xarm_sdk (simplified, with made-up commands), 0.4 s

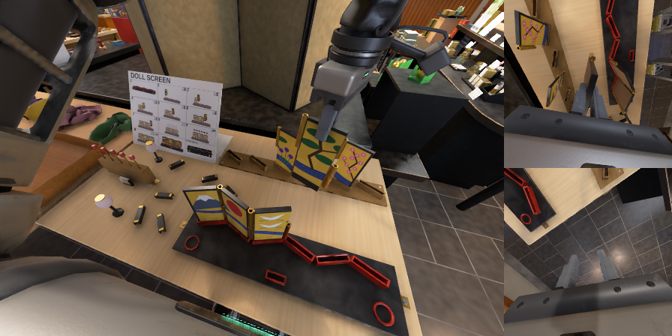R 389 -431 262, 0 0 -100, 94 -35 0, 36. L 411 -38 314, 0 0 -100, -90 44 0, 9. Base. Head 16 48. Camera 116 22 507, 64 18 -74, 28 -96 0
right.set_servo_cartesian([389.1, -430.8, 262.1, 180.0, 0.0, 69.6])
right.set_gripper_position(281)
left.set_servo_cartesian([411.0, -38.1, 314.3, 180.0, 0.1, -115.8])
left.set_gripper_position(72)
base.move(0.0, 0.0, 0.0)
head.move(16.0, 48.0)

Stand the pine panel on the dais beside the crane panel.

right.set_servo_cartesian([388.8, -431.0, 262.1, 179.9, 0.0, 69.6])
left.set_servo_cartesian([331.0, -64.0, 329.4, 180.0, 0.3, -115.0])
left.set_gripper_position(3)
base.move(-0.3, 0.0, 0.0)
